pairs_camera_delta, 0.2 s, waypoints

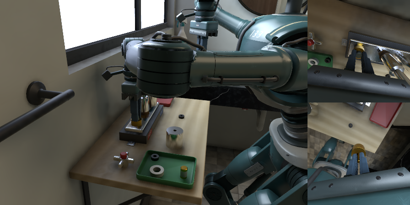R 175 -173 845, 0 92 38, -36 -36 86, 7. L -56 42 724, 0 92 38, 25 -37 90, 16. Base. Camera 392, 1 -92 -38

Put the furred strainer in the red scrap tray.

R: position x=+0 y=+0 z=+0 grip=-7 | L: position x=+0 y=-18 z=-8 grip=-5 | base forward=+0 left=+0 turn_left=+0.0
